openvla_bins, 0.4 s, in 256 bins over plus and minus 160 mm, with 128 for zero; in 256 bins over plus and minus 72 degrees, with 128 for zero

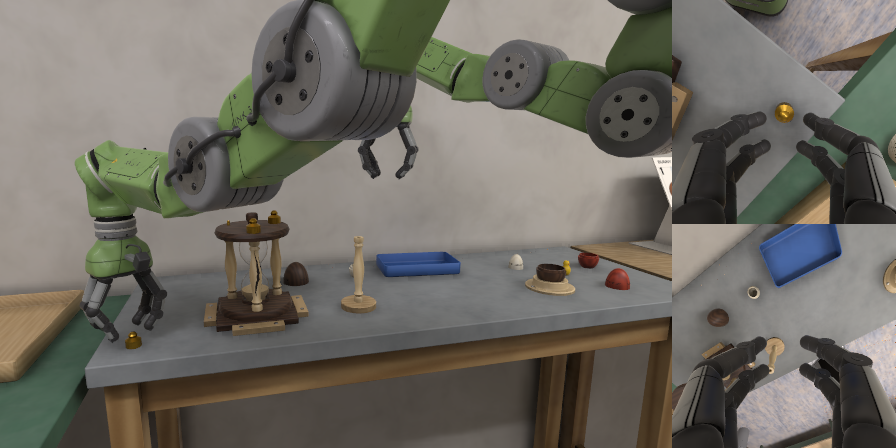R 108 -110 915, 1 98 20, 96 5 -28, 37, tips 18 -27 147, 18 26 147, -18 26 147, -18 -26 147. L -345 166 726, 1 98 20, -68 15 -72, 40, tips 18 29 146, 18 -28 146, -18 -23 146, -18 23 146. Base. Camera 334, -1 -98 -20

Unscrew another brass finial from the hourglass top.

128 128 128 128 128 128 75 128 128 128 128 128 128 128 128 128 128 128 128 124 69 113 128 160 135 68 128 128 129 128 126 129 128 123 129 128 133 129 128 128 128
